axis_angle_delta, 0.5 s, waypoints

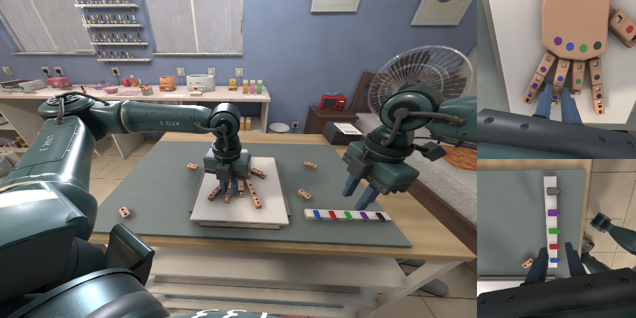R 463 -48 99, 0 1 -100, -75 -66 -1, 30. L 373 242 47, 1 0 -100, 30 -95 0, 16. Base. Head 31 35. Camera 101 45 391, 70 43 -57, 52 -85 0

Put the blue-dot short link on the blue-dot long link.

right position: 0.2 0.1 -0.1; rotation: -0.98 -0.18 0.05 0.3
left position: 0.0 0.0 -0.5; rotation: 0.95 -0.30 -0.02 0.3; gripper: 0.0
base: 0.0 0.0 0.0
head: -0.4 0.1
